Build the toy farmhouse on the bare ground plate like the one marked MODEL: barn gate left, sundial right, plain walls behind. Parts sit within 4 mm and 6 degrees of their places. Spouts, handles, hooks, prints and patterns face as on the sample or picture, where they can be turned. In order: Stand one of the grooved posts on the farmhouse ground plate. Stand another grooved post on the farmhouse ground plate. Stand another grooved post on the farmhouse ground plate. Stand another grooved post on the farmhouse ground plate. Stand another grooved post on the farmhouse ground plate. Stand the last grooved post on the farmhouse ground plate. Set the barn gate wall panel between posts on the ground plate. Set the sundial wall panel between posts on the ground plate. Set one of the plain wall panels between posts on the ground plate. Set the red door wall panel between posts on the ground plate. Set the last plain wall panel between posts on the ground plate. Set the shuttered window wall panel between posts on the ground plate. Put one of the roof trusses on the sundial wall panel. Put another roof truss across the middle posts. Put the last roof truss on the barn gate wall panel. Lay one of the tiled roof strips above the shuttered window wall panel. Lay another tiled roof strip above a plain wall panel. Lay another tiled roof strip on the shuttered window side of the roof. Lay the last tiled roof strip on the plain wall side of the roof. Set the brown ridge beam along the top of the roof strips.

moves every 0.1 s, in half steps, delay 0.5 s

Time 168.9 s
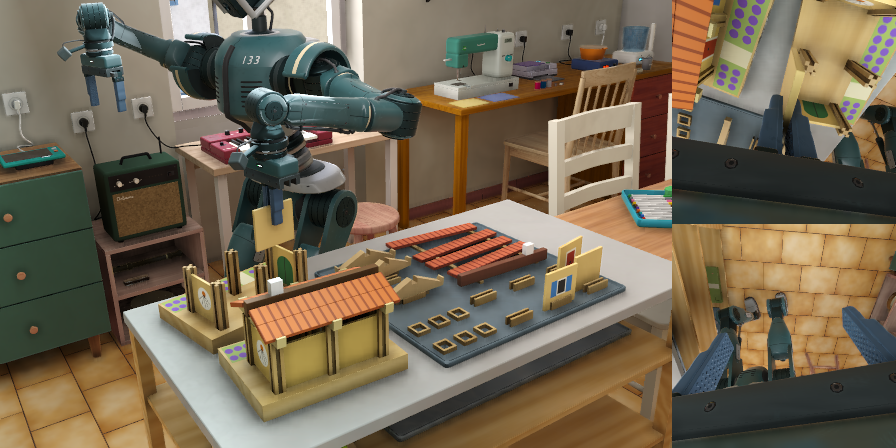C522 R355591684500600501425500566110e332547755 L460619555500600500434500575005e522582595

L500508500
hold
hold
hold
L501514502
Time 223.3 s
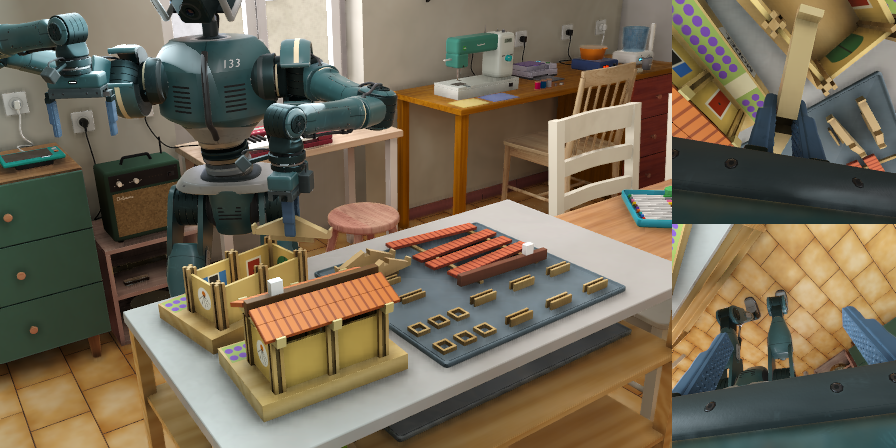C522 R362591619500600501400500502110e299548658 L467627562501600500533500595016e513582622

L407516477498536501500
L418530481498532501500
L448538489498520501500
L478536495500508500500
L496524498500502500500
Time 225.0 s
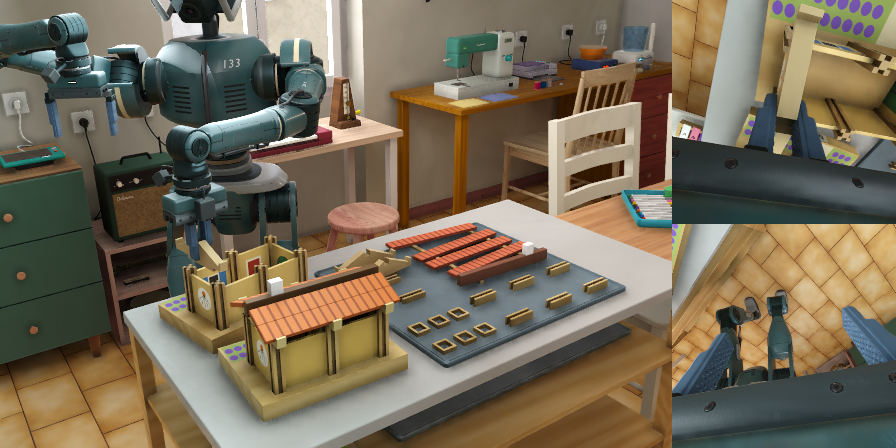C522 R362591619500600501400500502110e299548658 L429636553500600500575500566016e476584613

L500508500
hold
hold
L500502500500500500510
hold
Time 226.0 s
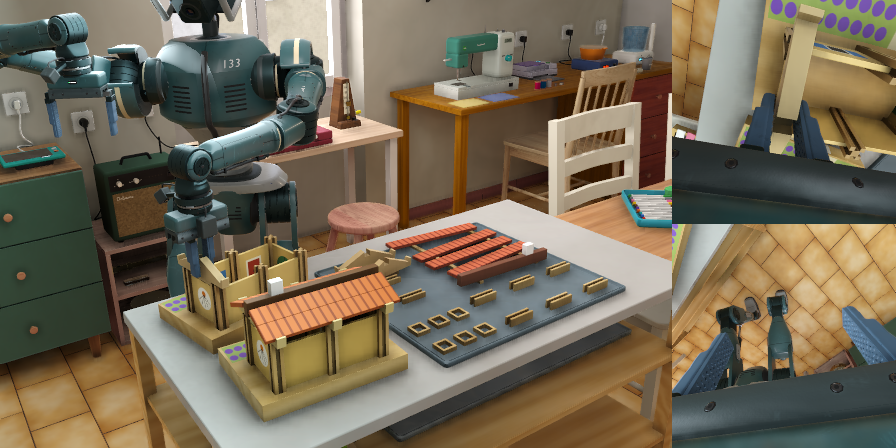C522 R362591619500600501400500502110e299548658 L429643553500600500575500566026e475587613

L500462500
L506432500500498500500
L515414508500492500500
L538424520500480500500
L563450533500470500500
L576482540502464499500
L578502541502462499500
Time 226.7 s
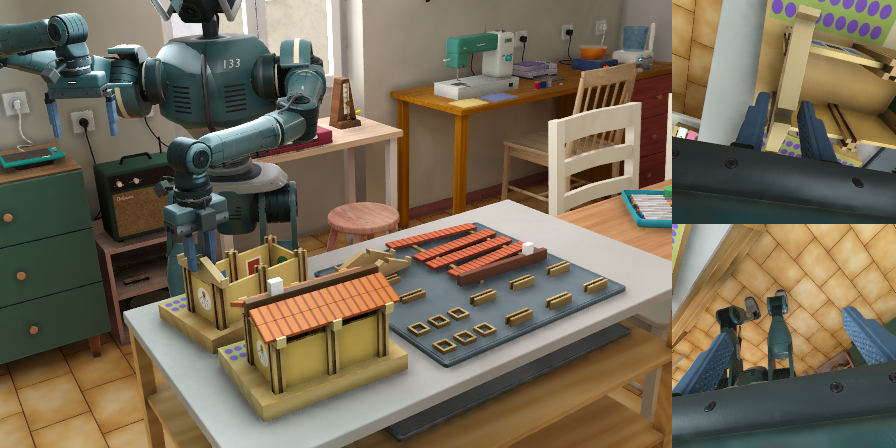C522 R362591619500600501400500502110e299548658 L430633554500600500574500567030e476583613

L576516543503462500500
L577520544501460502500
L579522543500460500500
L578522541500462500500
L576520540500462500500
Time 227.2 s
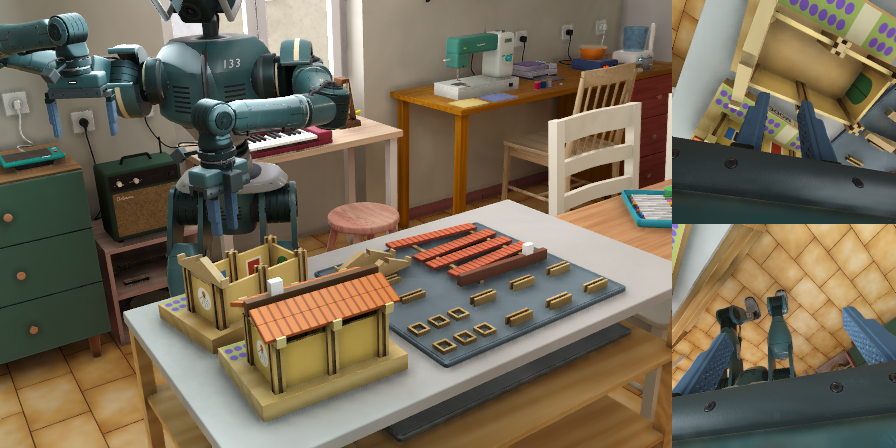C522 R362591619500600501400500502110e299548658 L447625562501600500552500586030e497580615

L576520543503462500500
L576522543503462500500
L578522541500462500500
L578522541500460500500
L578522541500460500500
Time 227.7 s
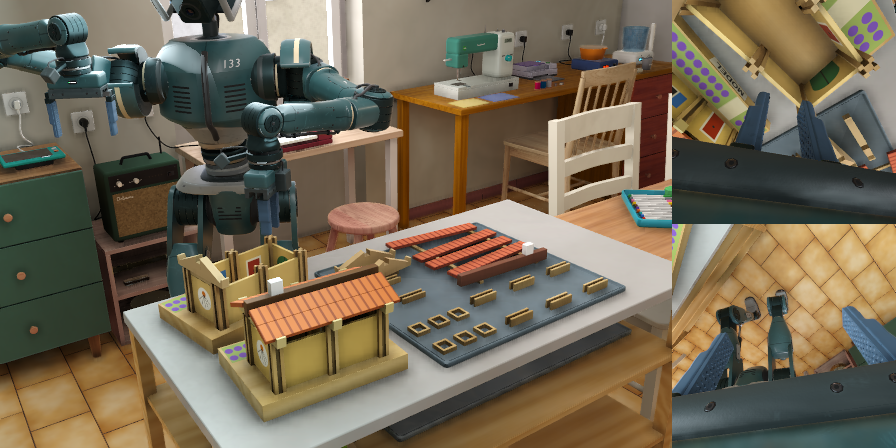C522 R362591619500600501400500502110e299548658 L465630572500600499522501598030e519584625

L576524540500462500500
L576526540502462499500
L575530541503462500500
L576532543501462502500
L578538541500462500500
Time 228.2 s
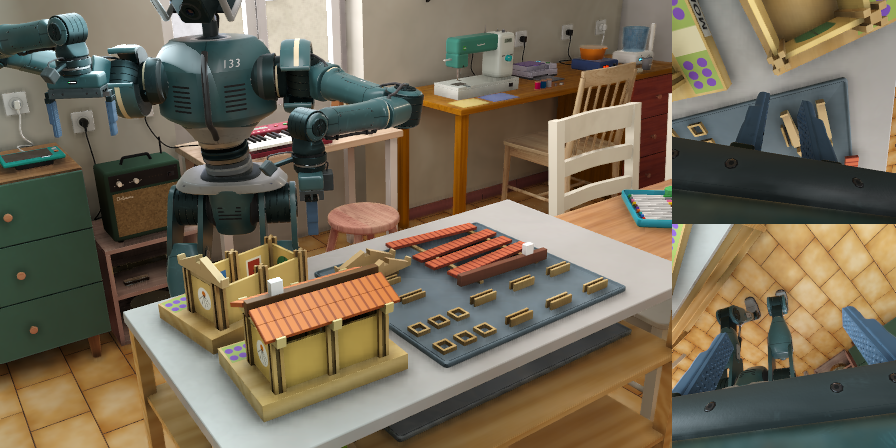C522 R362591619500600501400500502110e299548658 L488636584500600499483501599030e536586640

L576544540500462500500
L568552536500466500500
L560558533500470500500
L539554521500480500500
L519540510500490500500
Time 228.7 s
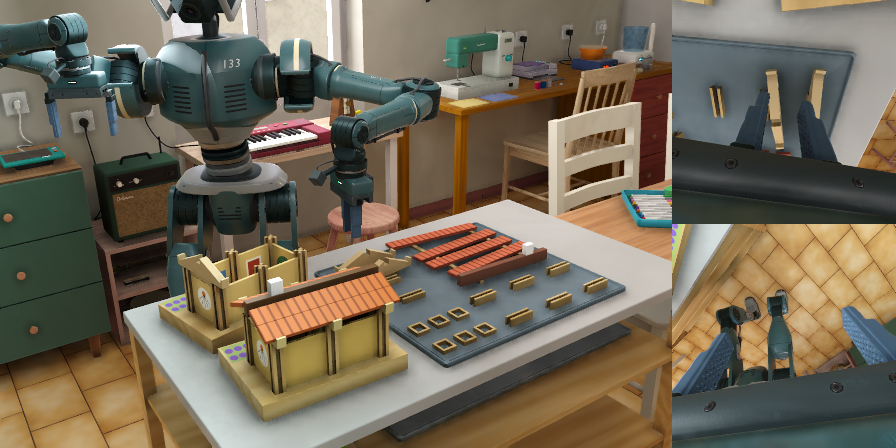C522 R362591619500600501400500502110e299548658 L506644594500600500453500588030e547586658

L505522503
hold
hold
hold
L500512497
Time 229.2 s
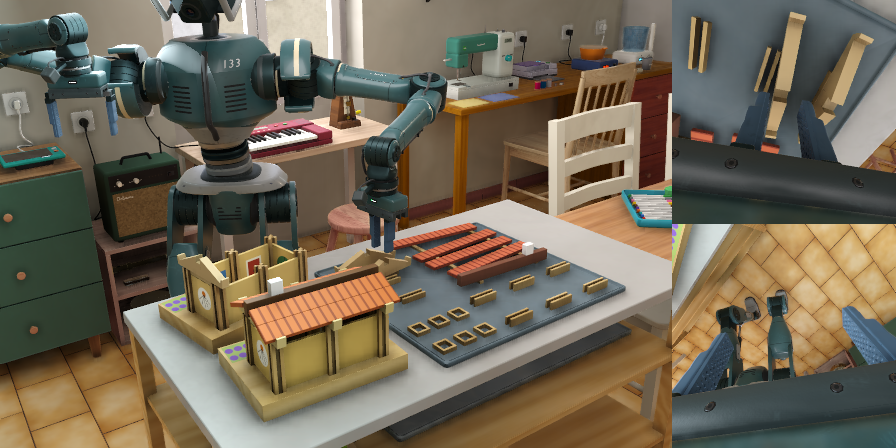C522 R362591619500600501400500502110e299548658 L519657600500600499435500576030e551586668

L502528496500502497500
L502542499
L500546500
L501544502
L500534500
L498520501
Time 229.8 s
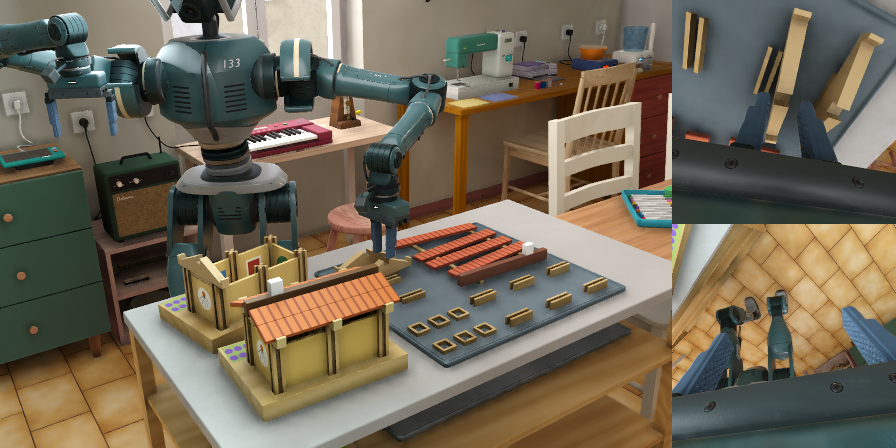C522 R362591619500600501400500502110e299548658 L520661600501600499435501576030e550587667

hold
L500500500
hold
L500500500500500500471
L500500500
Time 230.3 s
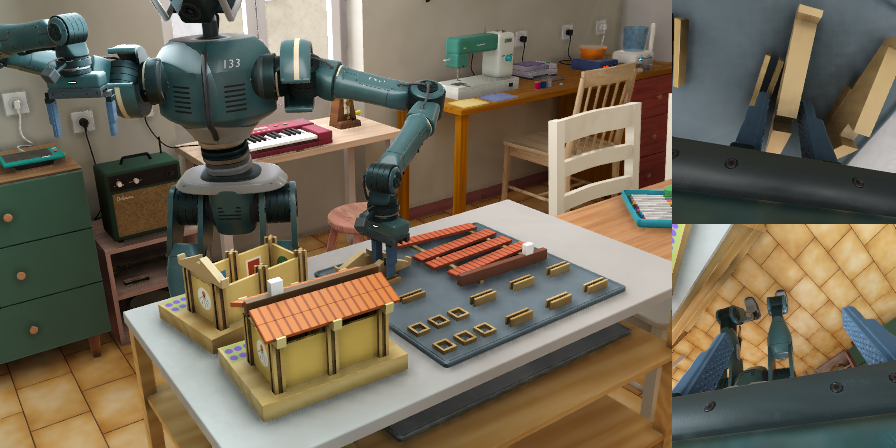C522 R362591619500600501400500502110e299548658 L519670600501600500435501576030e549590665

hold
hold
hold
hold
hold
hold
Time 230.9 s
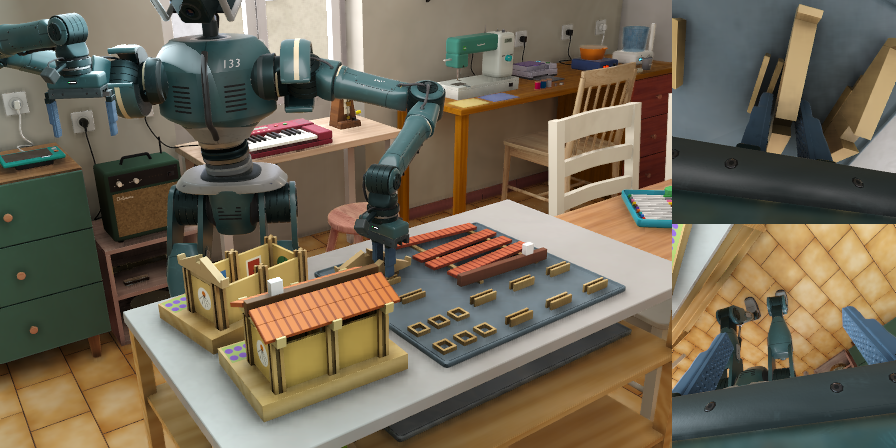C522 R362591619500600501400500502110e299548658 L520670600501600500435501576016e549590665

L500484500
L499464498
L495432497500502500500
L488410495500506500500
L471404488500518500500
L455410481500528500500
L444426474500536500500
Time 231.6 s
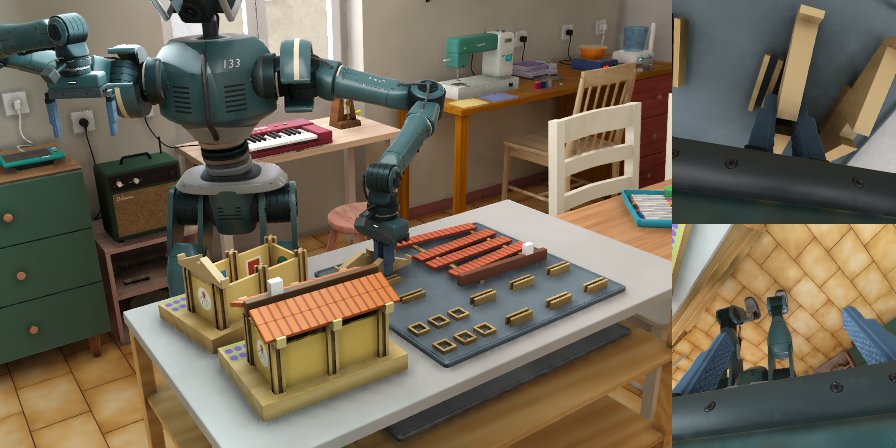C522 R362591619500600501400500502110e299548658 L520667600501600500435501576016e550589666

L440442473500538500500
L438456474502538499500e478498450
L438462474500538500500e474498448
L438466474500538500500e473498450
L438472474500538500500e469500448
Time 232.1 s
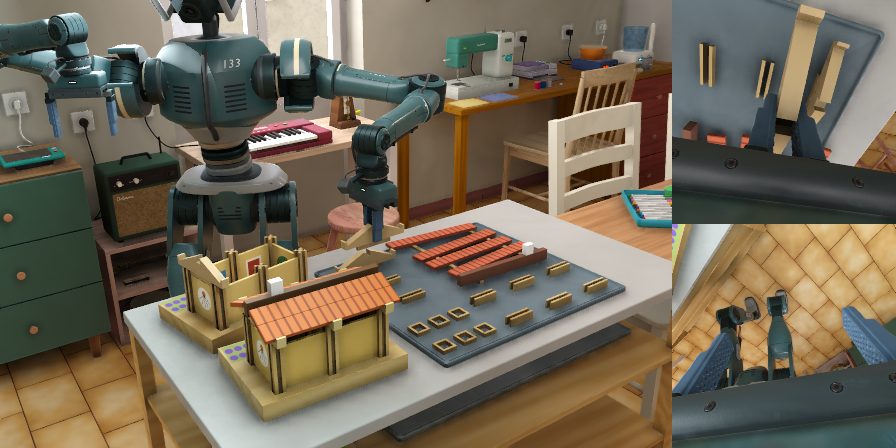C522 R362591619500600501400500502110e299548658 L511644597501600499450501587016e549586662

L440474473500538500500e466500448
L440476473501538502500e464498449
L438476474500538500500
L438478474500538500500
L440480473500538500500
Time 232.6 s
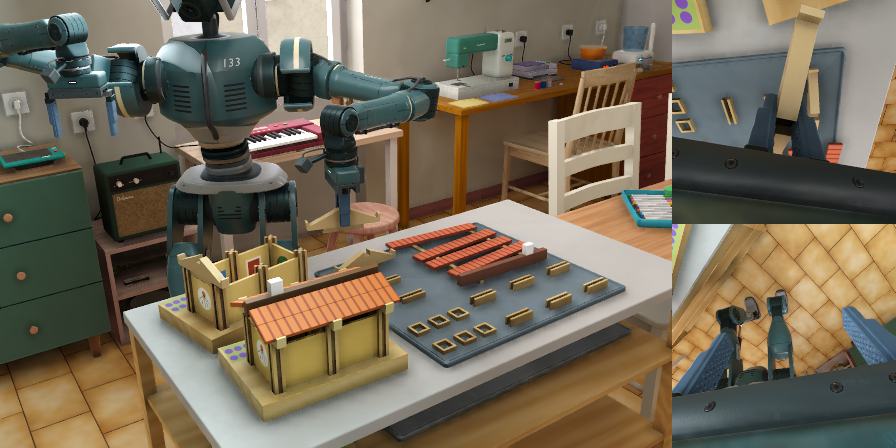C522 R362591619500600501400500502110e299547658 L495634590501600499483501599016e542585649

L440482473500538500500
L438484474500538500500
L438484474500538500500
L438486474498538501500
L438490474498538501500
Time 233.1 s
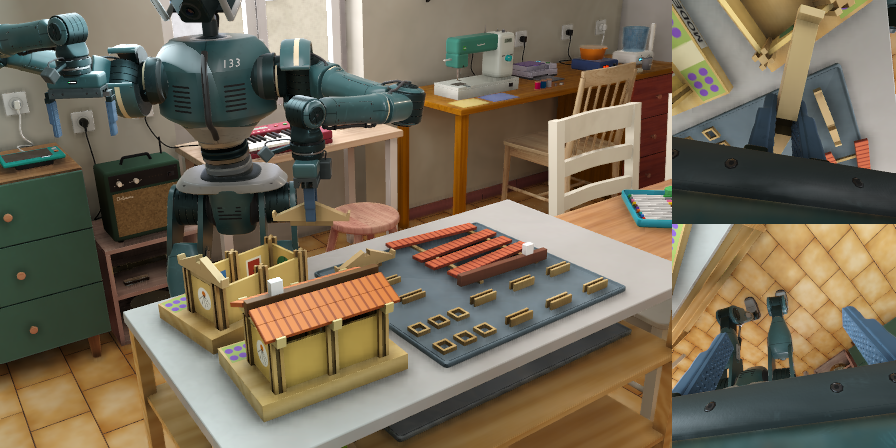C522 R362591619500600501400500502110e299548658 L478628583501600499518500598016e531585635

L440496473500538500500
L440502473499538498500
L442516476499536498500
L446530477500534500500
L464538486500522500500
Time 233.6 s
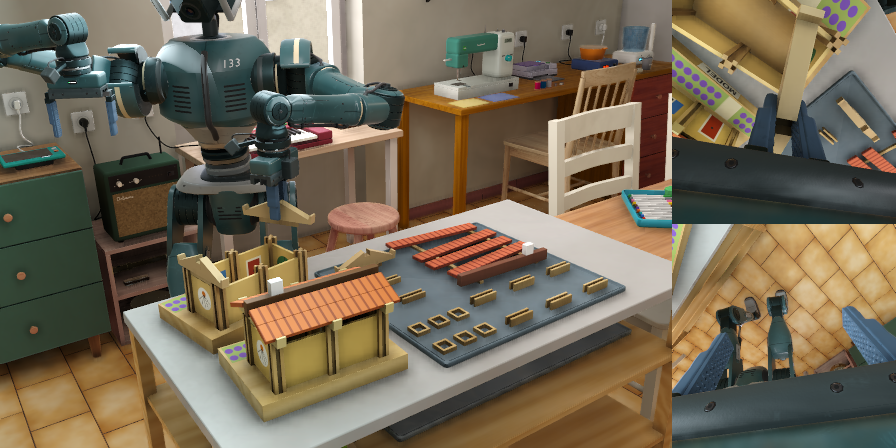C522 R362591619500600501400500502110e299548658 L460624575500600499554500584016e518583625

L485536495498510501500
L497522500
hold
hold
L500500500
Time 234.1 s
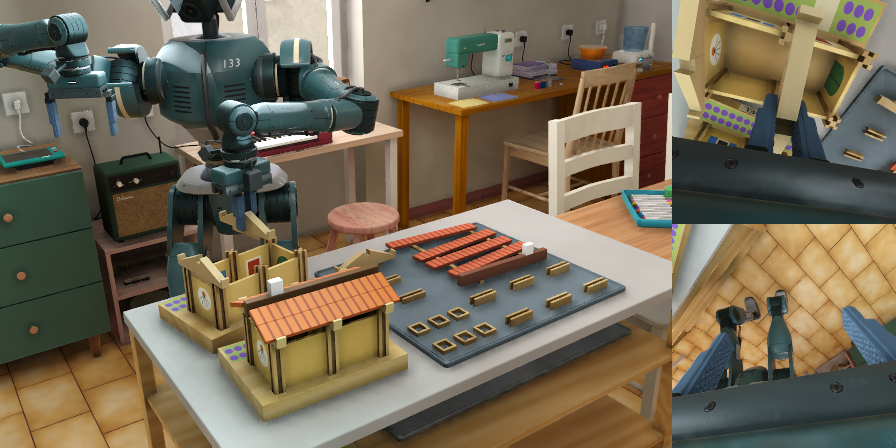C522 R362591619500600501400500502110e299548658 L448630570501600500574499567016e505584618

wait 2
L502514499502498499500
L502526496
L502534496
L502532499
L501528502
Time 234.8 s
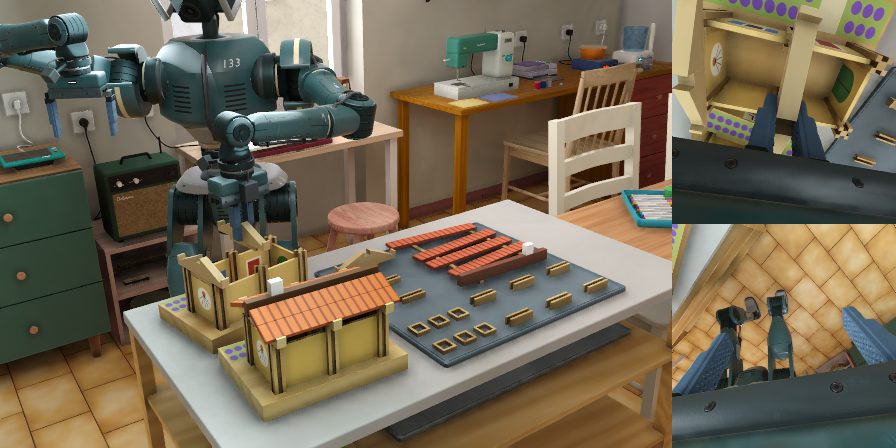C522 R362591619500600501400500502110e299548658 L448633570501600499575500567016e505586619

L500522500
L500516500
L500514500
L500508500
hold
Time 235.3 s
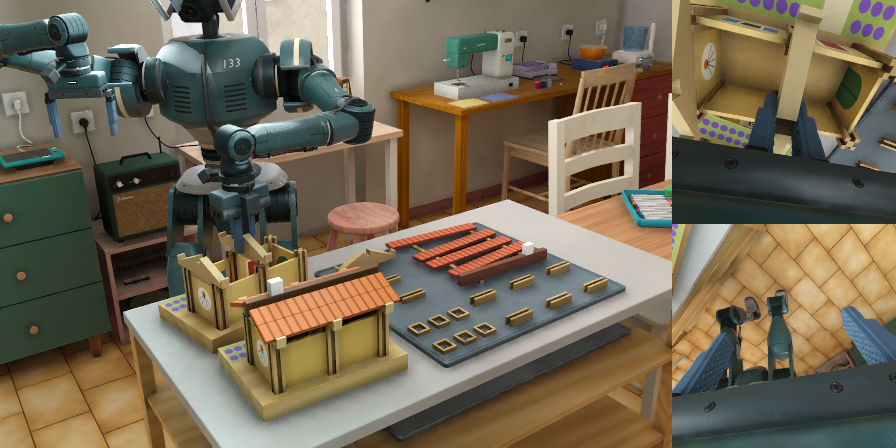C522 R362591619500600501400500502110e299548658 L448641570501600500574499567016e505589619

hold
L500502500500500500510
hold
L500502500
hold
hold
